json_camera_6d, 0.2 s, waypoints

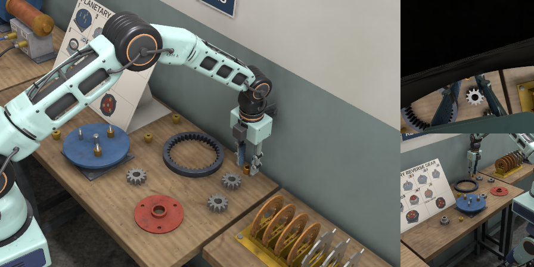R 132 82 1323, 2 72 70, 67 51 -54, 38. Base. Camera 934, 7 -77 -64
{"arm": {"position": [0.132, 0.082, 1.323], "rotation": [0.743, -0.475, 0.472, 0.669, 0.508, -0.542], "gripper": 0.038}, "base": [0.000, 0.000, 0.000]}

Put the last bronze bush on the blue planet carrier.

{"arm": {"position": [0.132, 0.089, 1.328], "rotation": [0.743, -0.476, 0.471, 0.669, 0.507, -0.543], "gripper": 0.038}, "base": [0.000, 0.000, 0.000]}
